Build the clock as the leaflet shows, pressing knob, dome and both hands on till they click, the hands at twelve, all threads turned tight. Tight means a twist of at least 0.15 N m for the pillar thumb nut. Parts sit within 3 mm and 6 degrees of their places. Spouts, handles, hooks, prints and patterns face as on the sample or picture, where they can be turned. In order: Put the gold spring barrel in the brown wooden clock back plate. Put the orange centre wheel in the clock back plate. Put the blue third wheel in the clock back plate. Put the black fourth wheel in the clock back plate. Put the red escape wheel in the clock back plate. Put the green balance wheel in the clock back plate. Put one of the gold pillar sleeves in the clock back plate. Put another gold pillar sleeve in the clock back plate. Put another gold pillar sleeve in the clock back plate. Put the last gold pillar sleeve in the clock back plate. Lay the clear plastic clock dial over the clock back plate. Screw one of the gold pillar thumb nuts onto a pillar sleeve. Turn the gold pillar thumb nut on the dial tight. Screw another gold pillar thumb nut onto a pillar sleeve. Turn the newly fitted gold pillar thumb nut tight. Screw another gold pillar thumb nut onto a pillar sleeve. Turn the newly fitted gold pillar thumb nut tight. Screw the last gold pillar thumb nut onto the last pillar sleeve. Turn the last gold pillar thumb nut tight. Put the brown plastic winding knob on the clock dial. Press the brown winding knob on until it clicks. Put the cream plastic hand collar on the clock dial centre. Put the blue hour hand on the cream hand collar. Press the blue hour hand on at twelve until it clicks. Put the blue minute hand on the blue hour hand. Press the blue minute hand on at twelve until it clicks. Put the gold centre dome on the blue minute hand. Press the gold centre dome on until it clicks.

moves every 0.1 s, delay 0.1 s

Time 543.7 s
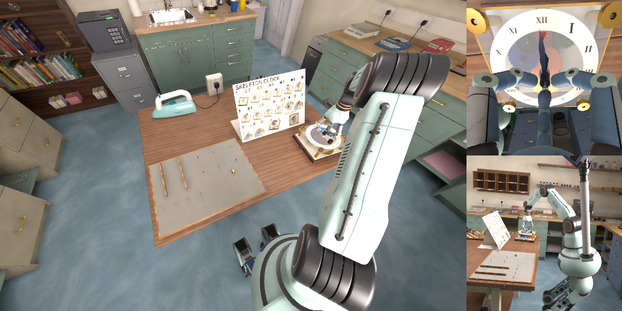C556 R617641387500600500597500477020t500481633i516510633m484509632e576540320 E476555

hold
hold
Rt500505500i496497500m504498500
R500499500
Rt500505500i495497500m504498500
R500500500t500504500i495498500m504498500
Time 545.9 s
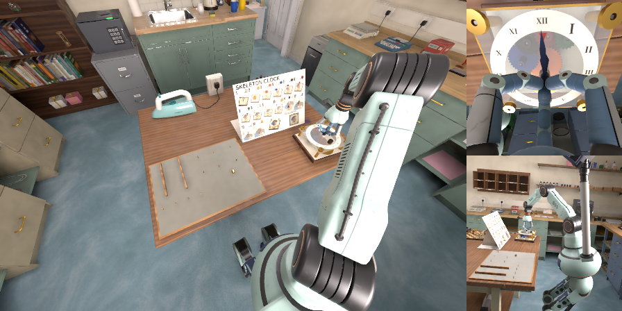C555 R617641387500600500597500477004t500490632i509505632m491505632e577540321 E476555

R500518499t500499501i500500501m500500501
R500518499t500502500i497498499m503498499
Rt500505498i492495496m508495496
R500513499t500509496i487492492m513492492
R501507499t500514492i482489486m518489486
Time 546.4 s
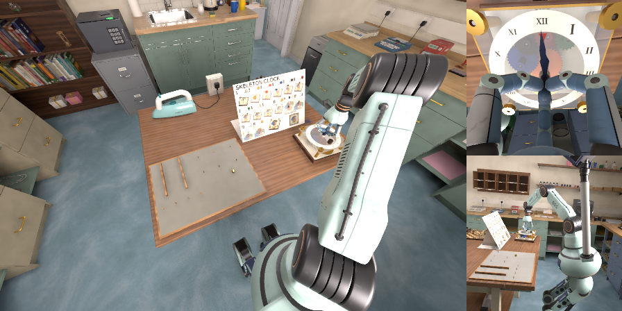C555 R617642387500600501597500477004t500490629i509505629m492505629e577540322 E476555

R500502500t500510494i484492489m516491489
R499499500t500507496i487494492m512493492
Rt500504498i492496495m508496495
R499500500t500502498i494498496m506497496
Rt500501499i496499498m504499498
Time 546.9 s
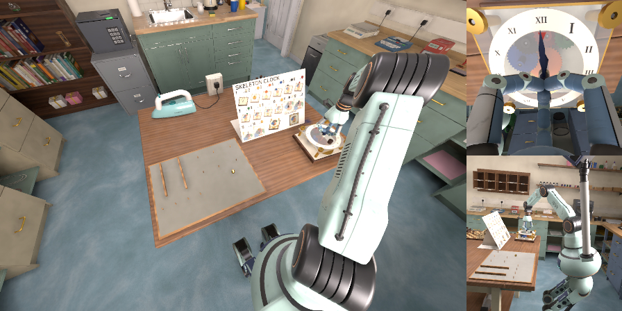C556 R617642387500600500597500477000t500492631i508504631m493503630e576540321 E476555

Rt500500499i497500499m502500499
Rt500499500i498500499m501500499
R500499500t500501500i499500500m501500500
R500498500t500499500i501500500m499500500
R500498500t500497500i503501500m498501500
R500498500t500495500i504502500m496502500
R500499500t500493501i506504501m494504501
R500501500t500494501
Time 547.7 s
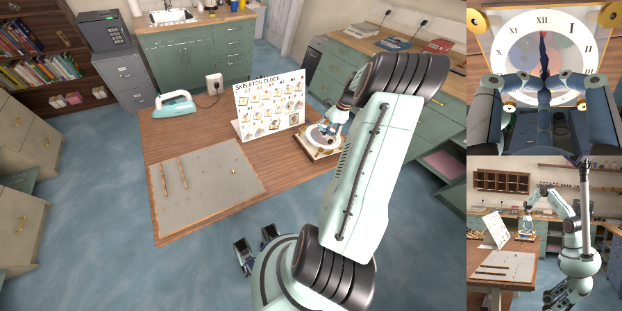C556 R617641387500600500597500477006t500489631i511505631m490505631e576540320 E476555

R500503500t500496501m496503501
R500504500t500498501
R500503500
hold
hold
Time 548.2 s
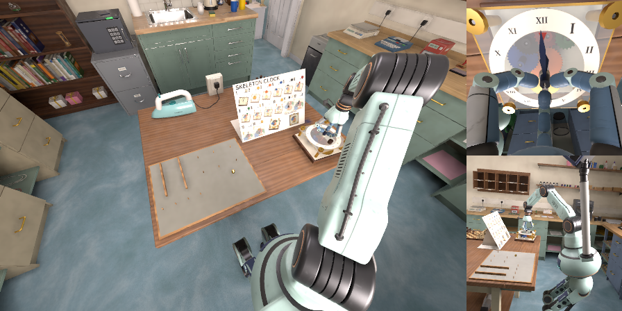C556 R617642387500600500597500477019t500482632i515508632m485509632e576540321 E476555

R500502500t500505500i496498500m504498500
R500504500
Rt500505500i496498500m504498500
R500502500t500504500i500501500m504497500
Rt500500499i499499499m501499499
R500501500i498499499
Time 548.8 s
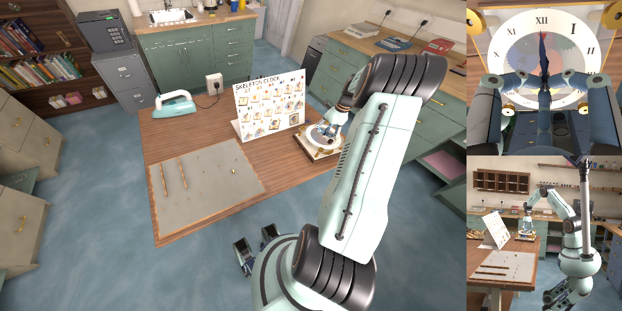C555 R617643387500600500597500476011t500488633i513507633m488507633e577541321 E476555

R500500500
R500499500
R500498500
R500498500
R500498500
hold
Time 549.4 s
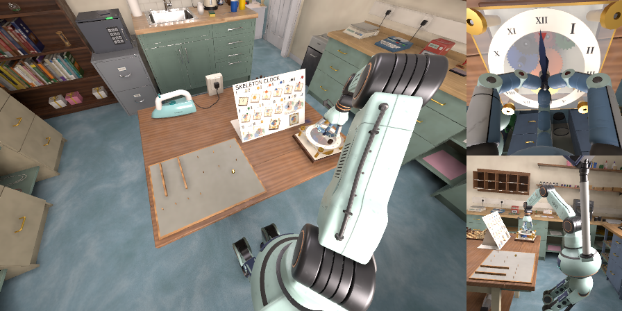C556 R617642387500600500597500477011t500487632i512507633m488507632e577541321 E476555

hold
Rt500501500
hold
Rm501499500
R499499500
R498489499t500498500i500500499m499500500
R495479498t500494501i504502500m496503500
R478481491t500491501i507504501m493505501
R457489483i507504501
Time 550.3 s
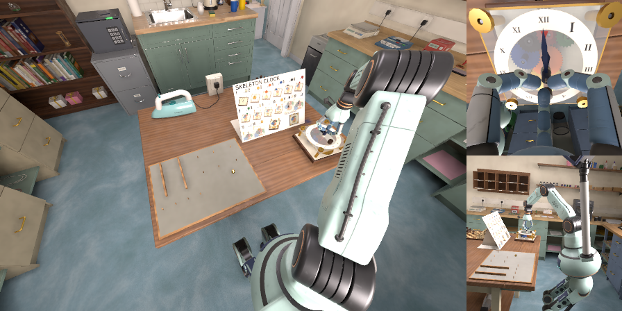C556 R616638386500600500597500477013t500485632i512507632m487507632e575538319 E476555

R444497479
R442502478500500500500m498501500
R442506478
R443507478
R443508478
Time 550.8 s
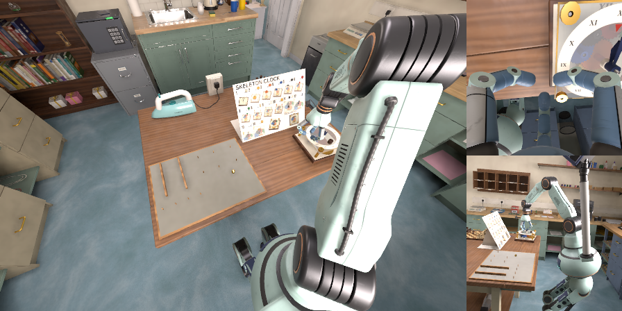C556 R588636376500600500597500476027t500478633i519511633m481511633e559525310 E476555

R443508478
R441510478
R442510478500499501500
R443511478
R442512477
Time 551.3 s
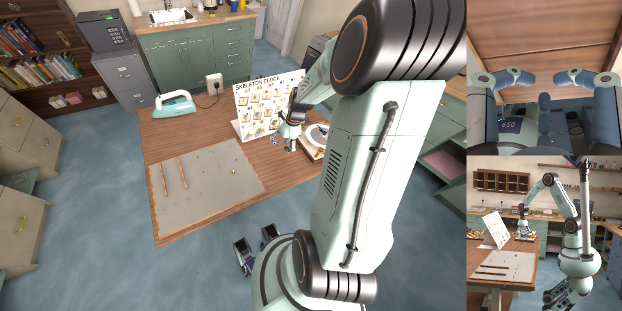C556 R556641364500600500597500477028t500478633i519511633m481511633e546518302 E476555

R442512478
R442513478
R443514479
R444515479
R445517479500499501500
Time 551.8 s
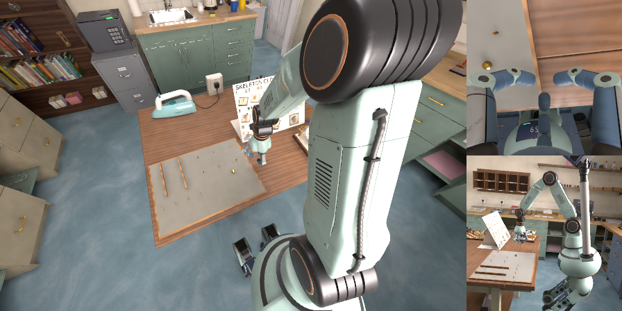C556 R524648352501600500597499477028t500478633i519511633m481511633e535518299 E476555

R450518481
R462517486
R476515491
R488509496
R496503499
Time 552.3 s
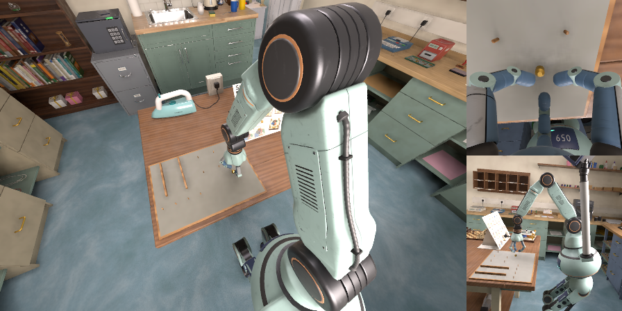C556 R501658343501600500598499478028t500478633i519511633m481511633e523522302 E476555

R500500500
hold
R500501500t500506500i496497500m504497500
R500506502i495497500
R500513503t500505500m504497500
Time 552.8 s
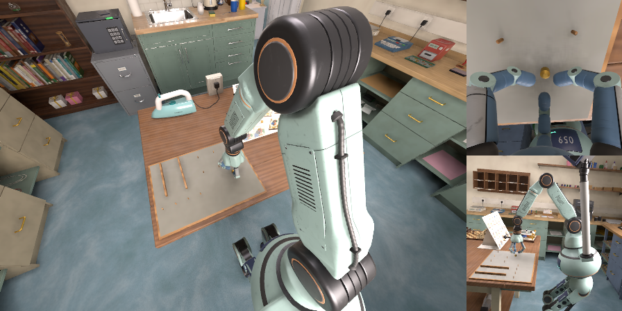C556 R500658343500600500598500478026t500479633i519511633m482511633e523523302 E476555

R500516502t500504500i495497500m505498500
R500515501t500504500i495497500m505498500
R500509500t500504500i495497500m505498500
R500504500t500500499i499500499m501499499
Rt500501498i496498497m503498497
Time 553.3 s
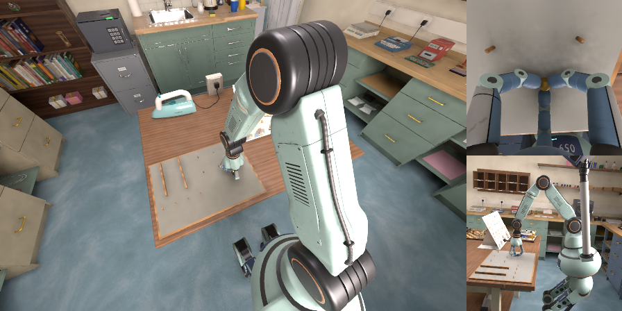C556 R500665344500600500597500478012t500486633i512507633m487507633e521527307 E476555

Rt500503497i494497495m506496496
Rt500505497i492496495m507496495
Rm507496496
hold
R500496500t500504498
R502490500
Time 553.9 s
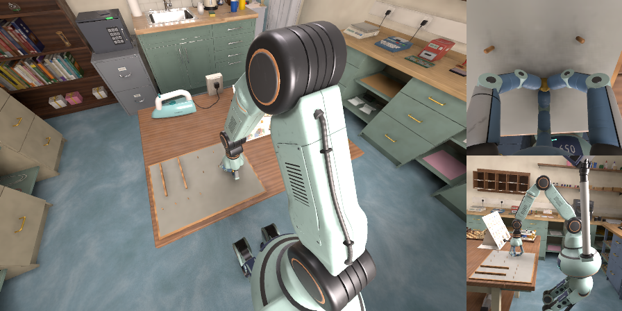C556 R500665344500600500598500478011t500487631i512506632m488507632e520527307 E476555

R514483505
R529478511
R543477516
R553479520
R559481522
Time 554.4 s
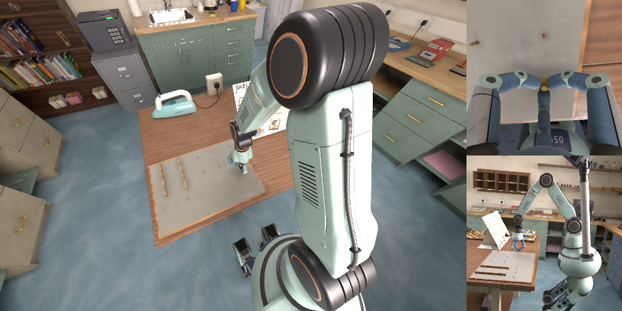C556 R511656348499600500598501478011t500487632i512506632m488506632e528521303 E476555

R560482523
R561483523
R561484523
R559486523
R561487523
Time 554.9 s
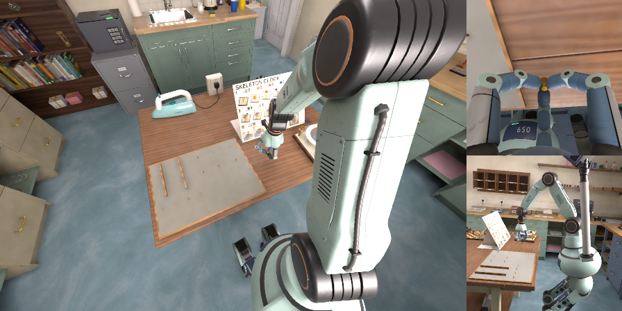C556 R544646360499600500598501478011t500487632i512506632m488506632e542519302 E476555

R561487523
R561488523
R560489523
R560489523
R561490524
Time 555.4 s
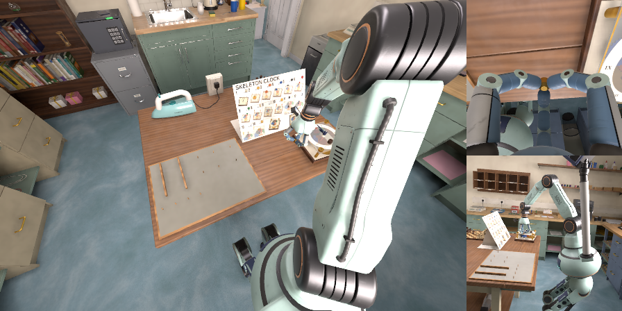C556 R577639372499600500598501478011t500487632i512506632m488506632e555522308 E476555

R560492523
R560494523
R556497521500500499500
R541505516
R526511510
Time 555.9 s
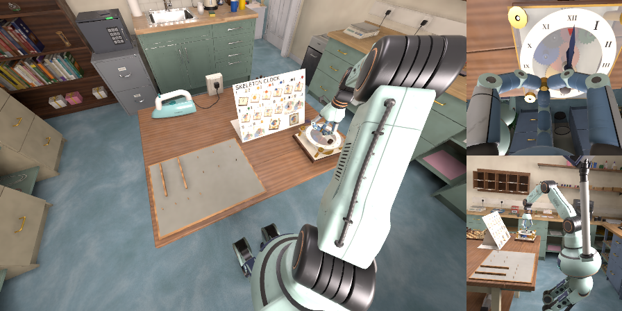C556 R610635384499600500598501478011t500487632i512506632m488506632e572534317 E476555

R511509504
R503503501
hold
Ri494495496m508497496
hold
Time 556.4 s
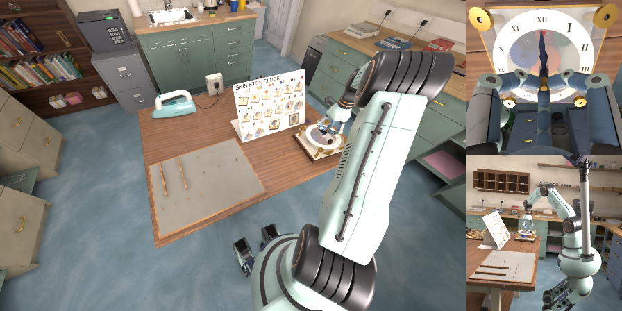C556 R617638387499600500598501478011t500487632i512506632m488506632e576539320 E476555

R499501500
R499502499
R500504500i492497495m506497496
R500505500
hold
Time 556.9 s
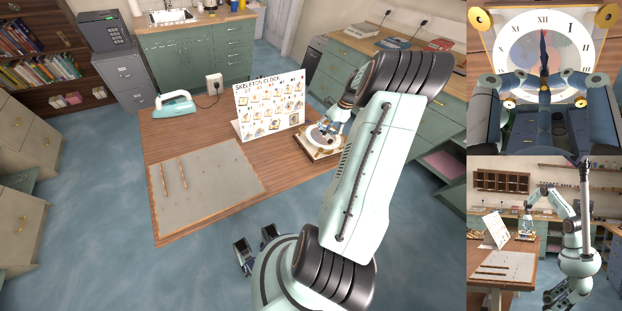C556 R617639387500600500598500478010t500486632i513505632m489507632e576539320 E476555

R500501500
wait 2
R500500500t500502499i495498498m503498498
R500499500t500501500i499500500m501500500
R500496500t500498500i502501500m498501500
R500494500t500496500i503502500m497502500
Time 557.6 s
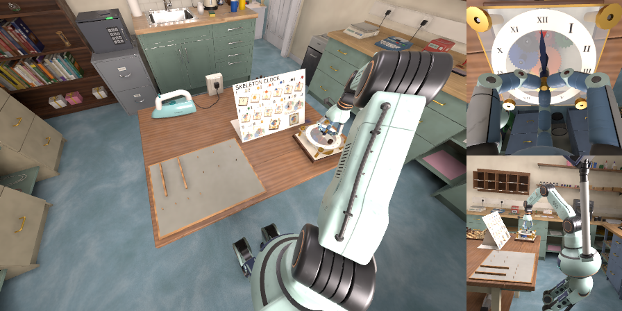C556 R617640387500600500598500478011t500486632i513506633m488507632e576539320 E476555

R500492500
R500493501i502501500m498501500
R500496501i501501500m498501500
Ri501501500
Ri500501500m499500500
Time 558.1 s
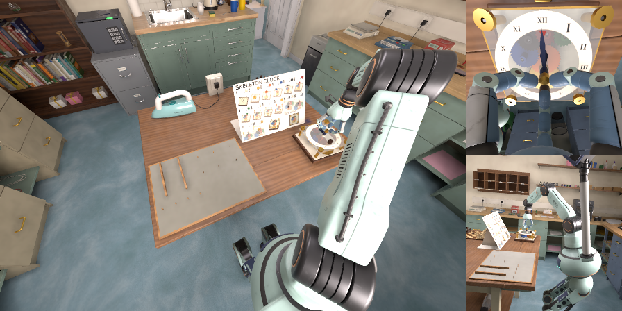C556 R617636387500600500598500478019t500482632i516508633m485509632e576538319 E476555

Rt500499500
Rt500505500i495498499m504497500
R500499500
Ri495498500m504497500
Rt500504500i496498500m504497500
Rt500504500i496498500m504497500
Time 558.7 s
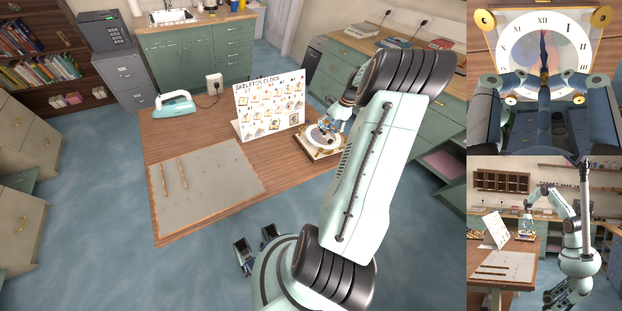C556 R617636387500600500598500478010t500487632i511506633m488507633e576538319 E476555

R500502500t500504500i496498500m504498500
Rt500504500i496498500m505498500
R499503500t500504500i496498500m505498500
R499503500t500504500i496498500m504498500
R500505500t500502498i496498497m504498497
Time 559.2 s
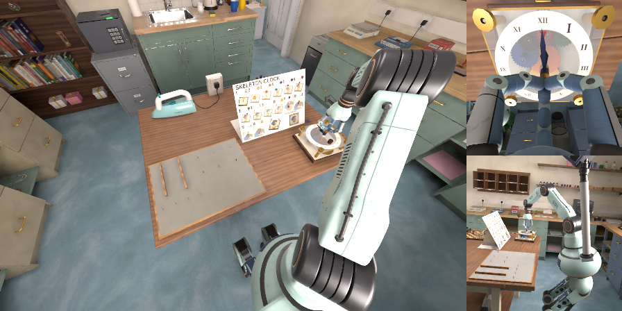C556 R617637387500600500598500478000t500492633i507504633m493504633e576538319 E476555

R500508500t500503498i496497497m504497497
R500511500t500507495i491495493m509495493
R500514500t500515489i481489483m519489483
R500517500t500521482i473485471m527484471
R500519500t500521482i473485470m526484470
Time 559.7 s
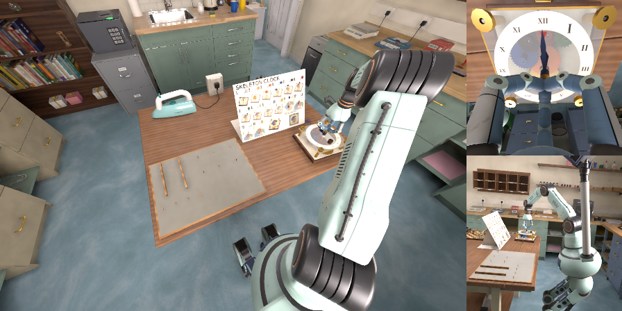C555 R617638387500600501598500478000t500494630i506503631m495504630e576539320 E476555

R500518500t500520483i473485472m526484472
hold
R500514500
R500509500
R500505500
R500501500
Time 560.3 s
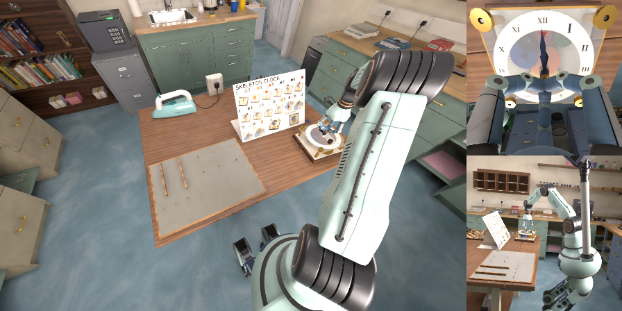C555 R617638387500600501598500478000t500494630i506503631m495504630e576539320 E476555

R500501500i473485471
Ri473485470m526484470
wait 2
R500500500t500518484i476487474m523486474
R500499500t500507492i488494487m511493487
R500498500t500493499i504503498m495502498
Rt500488502i510507501m489506501
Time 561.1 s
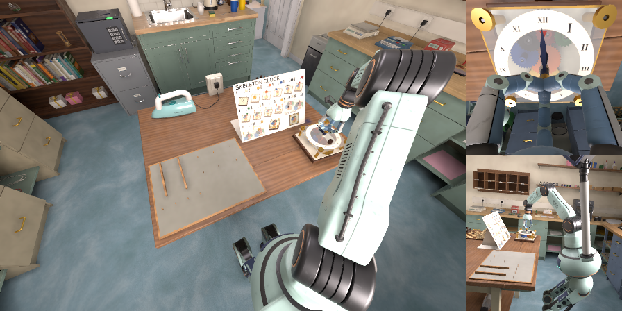C556 R617637387500600500598500478000t500493631i506502631m495503631e576538319 E476555

Rt500489502
R500501500
R500504500
R500507500
hold
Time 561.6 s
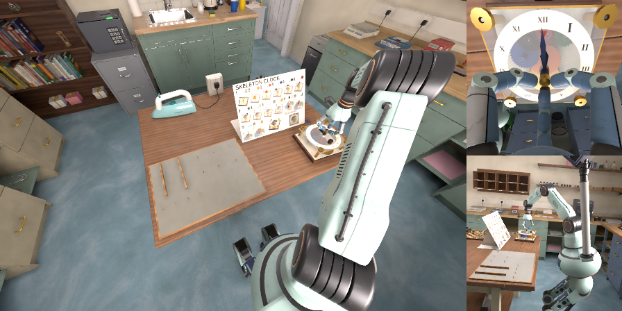C556 R617638387500600500598500478020t500481632i515509632m485509632e576539320 E476555

hold
hold
R500503500t500505500i496498500m504498500
R500505500
R500505500t500505500i496497500m504498500
Rt500504500i500499500m502499500
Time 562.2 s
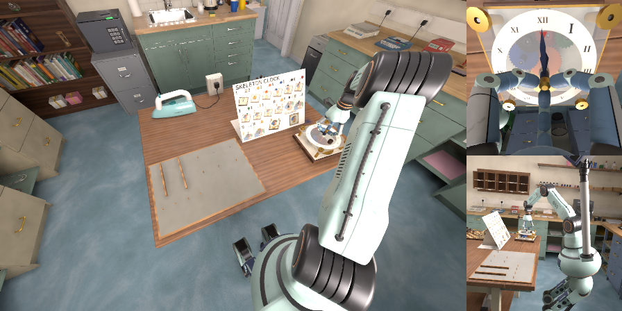C556 R617640387500600500598500478015t500485632i513508633m487508632e576539320 E476555

Rt500500499i498499499m501499499
hold
R500500500
hold
R499498500
hold
R500498500m502499499
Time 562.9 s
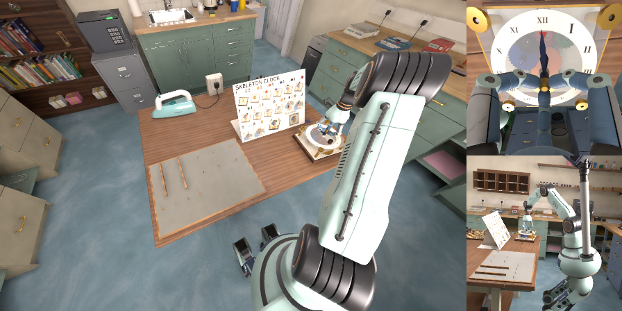C556 R617640387500600500598500478013t500485632i513508633m487508632e576539320 E476555

hold
hold
hold
R500487499t500498502i500500501m499500501
R501472498t500489508i509505506m491505507
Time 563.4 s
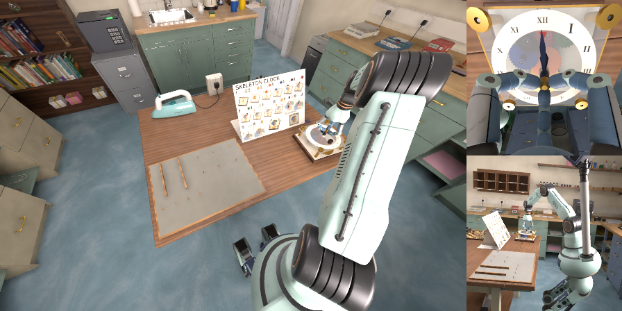C556 R617639387499600500598501478013t500485632i513508633m488507632e576539320 E476555

R502462495t500478512i521512511m479512512
R504459492t500476510i523513510m477513511
R504464490499501500500i516509506
R504473491
R503485495
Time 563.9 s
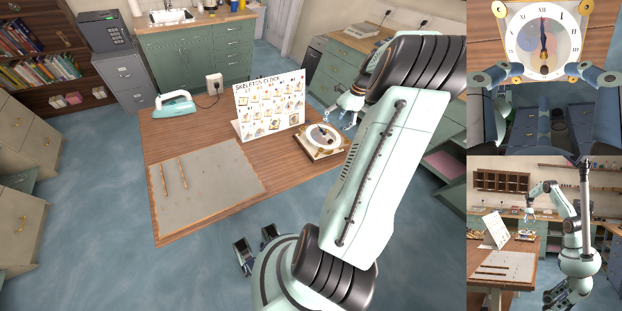C556 R618619383500600500597500478065t500459645i535520645m464520645e574532314 E476555

R501496499
Rt500498500
hold
hold
hold
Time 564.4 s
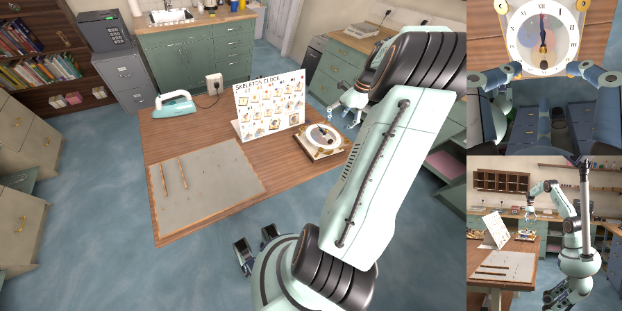C556 R619617382500600500597500478069t500457645i536521645m463521645e574530312 E476555

hold
hold
hold
hold
hold
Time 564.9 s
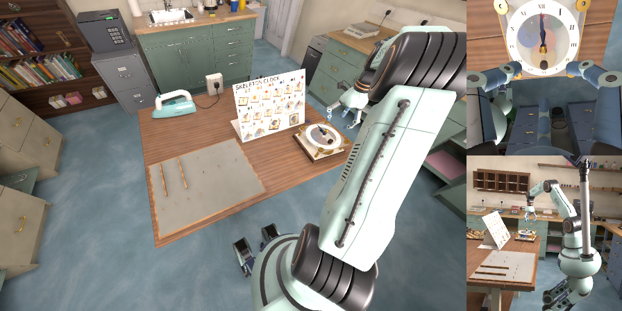C556 R619617382500600500597500478069t500457645i536521645m463521645e574530312 E476555

done
